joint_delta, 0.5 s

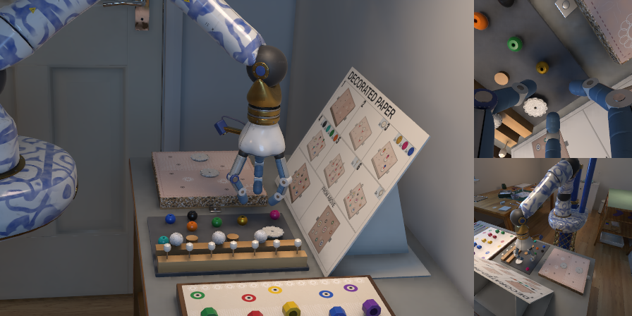R joints -25 51 -42 92 40 54 -50, 569 -25 852, 0 0 -100, 95 32 0, 45, tips 0 -31 147, 26 15 147, -27 16 147. Torso joints 522. Base. Camera 254 -1365 1474, 18 91 -37, 98 -18 5

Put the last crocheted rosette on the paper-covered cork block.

R587543517438504509453499t500500500i500500500m500500500 T501 B500500500
